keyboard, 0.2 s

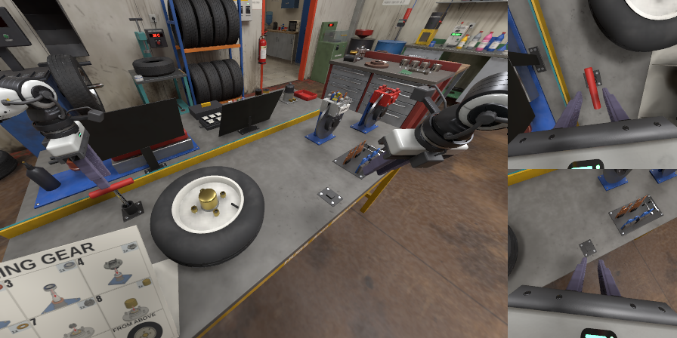R 339 327 346, 0 91 42, 100 0 0, 27. L -471 385 369, 0 100 0, 51 0 -86, 50. Base. Head 0 43. Camera 1367, 0 68 73, 100 0 0

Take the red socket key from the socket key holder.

L> f3
